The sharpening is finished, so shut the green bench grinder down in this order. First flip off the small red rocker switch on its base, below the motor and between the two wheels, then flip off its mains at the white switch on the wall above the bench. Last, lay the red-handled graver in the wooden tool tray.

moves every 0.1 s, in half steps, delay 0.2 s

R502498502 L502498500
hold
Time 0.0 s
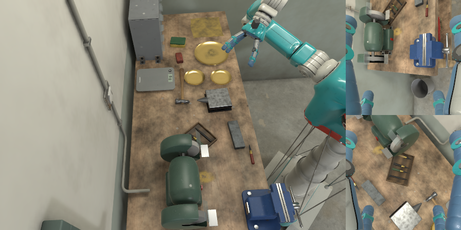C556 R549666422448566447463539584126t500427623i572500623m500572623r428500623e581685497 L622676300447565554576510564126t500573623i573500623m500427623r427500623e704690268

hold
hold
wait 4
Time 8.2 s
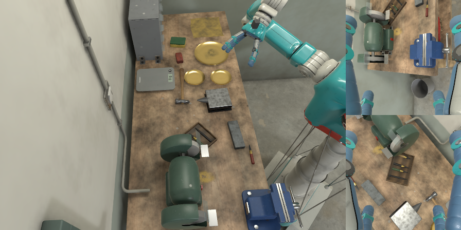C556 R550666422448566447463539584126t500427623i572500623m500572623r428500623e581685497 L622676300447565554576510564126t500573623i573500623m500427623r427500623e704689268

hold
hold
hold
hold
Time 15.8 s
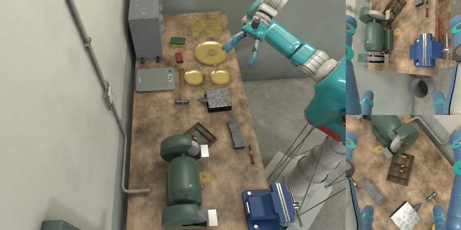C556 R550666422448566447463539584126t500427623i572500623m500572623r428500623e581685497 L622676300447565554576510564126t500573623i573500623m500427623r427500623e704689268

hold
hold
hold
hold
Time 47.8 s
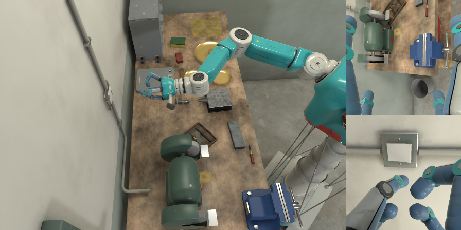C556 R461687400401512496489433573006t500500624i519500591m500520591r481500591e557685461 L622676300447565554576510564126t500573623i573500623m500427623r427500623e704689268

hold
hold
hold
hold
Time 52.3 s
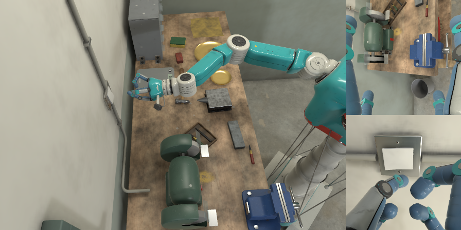C556 R450689401401512496489433573007t500499624i519500591m500520591r481500591e554688454 L622676300447565554576510564126t500573623i573500623m500427623r427500623e704689268

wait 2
Rt500493502i502500506m500502506r498500506
Rt500471507i513500523m500513523r487500523
Rt500450506i535500532m500535532r465500532
Rt500439497i548500524m500548524r452500524
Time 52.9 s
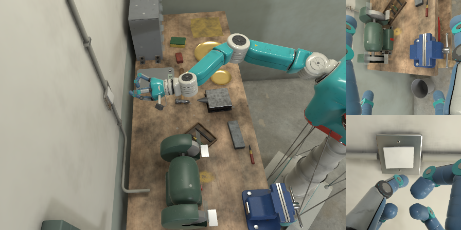C556 R451689401401512496489433573008t500498624i520500593m500520592r480500593e554688455 L622676300447565554576510564126t500573623i573500623m500427623r427500623e704689268

Ri537500510m500537510r463500510
Rt500475493i521500500m500520501r479500500
Ri510500499m500510499r490500499
Ri505500499r495500499
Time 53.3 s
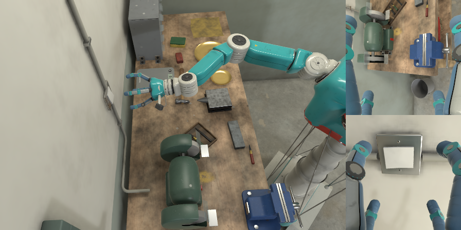C556 R451689401401512496489433573119t500433625i566500624m500566624r434500624e555688455 L622676300447565554576510564126t500573623i573500623m500427623r427500623e704689268

Rt500502499i498500499m500498499r502500499
R508500499498500498500t500511500i488500500m500488500r512500500
R519504495497498493500t500512500
R538512489494498485500t500511499i489500499m500489499r511500499
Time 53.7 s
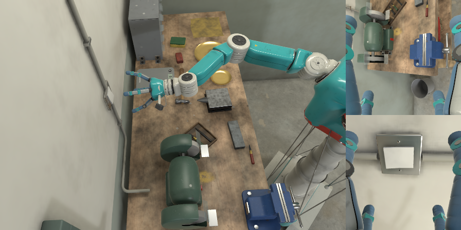C556 R451689401401512496489433573126t500430624i569500624m500570624r431500624e555688455 L622676300447565554576510564126t500573623i573500623m500427623r427500623e704689268

R555520484491496479500t500507499i490500499m500489499r510500499
R574526476488494472500t500505500i489500500m500489500r511500500
R587532472486494468500t500505500i488500500m500488500r512500500
R593534471486494468500t500506500i488500500m500487500r512500500
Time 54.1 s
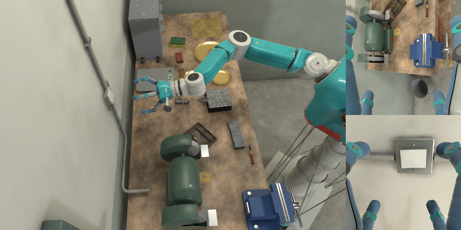C556 R460693398403524492479439576098t500443623i555500623m500555623r445500623e556686458 L622676300447565554576510564126t500573623i573500623m500427623r427500623e704689268

R595536471486494468500t500507500i488500500m500488500r512500500
R597534473487492466500t500508500i488500500m500488500r512500500e513482522
R596534475487492466500t500509500i488500500m500488500r512500500e512482518
R596534475488492468500t500509500i488500500m500488500r512500500
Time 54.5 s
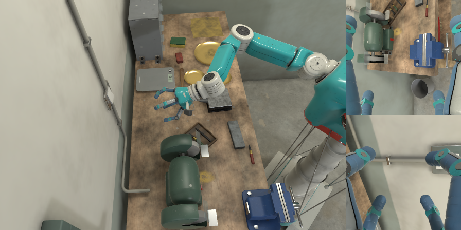C556 R484703390414548483459456580074t500452623i540500623m500539623r460500623e559682465 L622676300447565554576510564126t500573623i573500623m500427623r427500623e704689268

R596536477490492470500t500512500i488500500m500489500r512500500
R594542479492492471500t500512500i495500500m500495500r505500500
R592546479494492471500t500512500i495500500m500496500r505500500
R590550480496492473500t500502499i496500499m500496499r504500499
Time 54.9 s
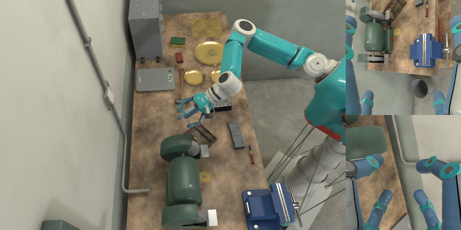C556 R502711385426563475448471580051t500463623i528500623m500528623r472500623e561681468 L622676300447565554576510564126t500573623i573500623m500427623r427500623e704689268

R589554482496492473500t500508497i485500495m500485495r515500495
R587556482496492473500t500505500i499500500m500499500r501500500
R585558482496492473500t500509498i491500496m500491496r509500496
R585560484498492473500t500498501i506500502m500506502r494500502
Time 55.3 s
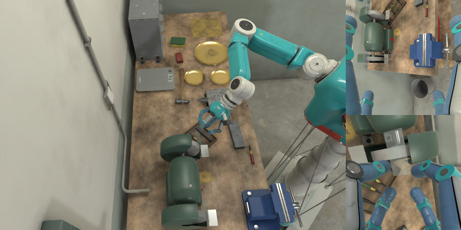C556 R524725380444576468438487577031t500474622i518500621m500518621r482500621e561682470 L622676300447565554576510564126t500573623i573500623m500427623r427500623e704689268

R583564486498490473500t500500501
R583564486498490473500
R585564488496492471500t500501501e493516491
R585562488496492471500
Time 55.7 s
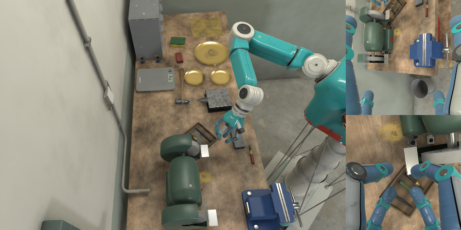C556 R543739376463585463431502573035t500475623i523500623m500523623r477500623e560685468 L622676300447565554576510564126t500573623i573500623m500427623r427500623e704689268

R583560487496490471500
R584564490496490473500
R582566493495490475500
R573564496495492477500
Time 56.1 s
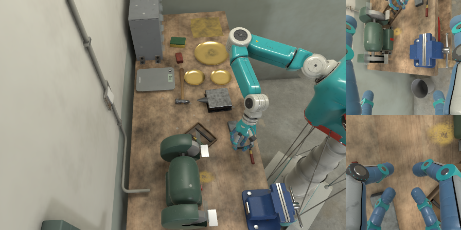C556 R562753373484590459429518568035t500476623i524500623m500524623r476500623e558691466 L622676300447565554576510564126t500573623i573500623m500427623r427500623e704689268

R559558496495494481500
R543542498496494487500
R528526500497496493500
R516512502
